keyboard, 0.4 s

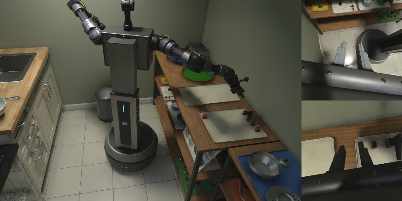R 695 919 1261, 63 76 17, 26 0 -97, 30. L -321 865 1971, 63 77 -14, -22 1 -98, 24. Base. Camera 1061, 2 62 79, 100 -2 0

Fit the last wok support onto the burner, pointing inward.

R> d21 f6 s88 e4
